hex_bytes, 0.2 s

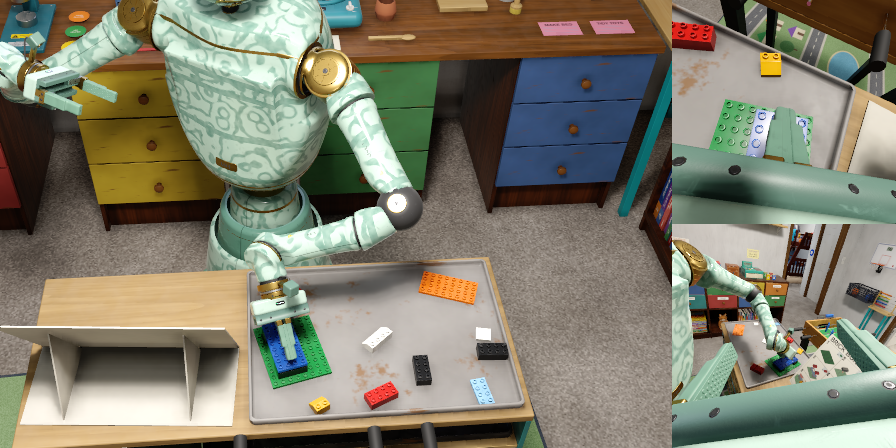R -450 1016 1326, 91 11 -40, -33 -39 -86, 110. L -63 1423 1030, 25 67 -70, -95 1 -32, 0. Base. Camera 1490, 2 71 70, 100 -2 0

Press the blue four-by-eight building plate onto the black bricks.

8008008008008008000007B580184D8007EA800FDB800800800
